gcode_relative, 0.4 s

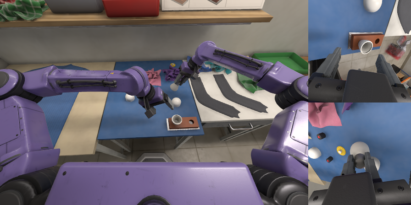R 561 -148 107, 0 39 -92, 0 -92 -39, 24. L 354 -39 147, 0 -50 -87, 0 -87 50, 80. Base. Head 0 57. Camera 120 0 566, 54 0 -84, 0 -100 0

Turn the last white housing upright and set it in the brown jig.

T1 G91 G1 X-18.2 Y14.8 Z14.6 A12.3 B0.2 C0.0 S19.4
T2 G91 G1 X10.9 Y22.2 Z9.7 A-13.5 B0.2 C0.0 S80.4
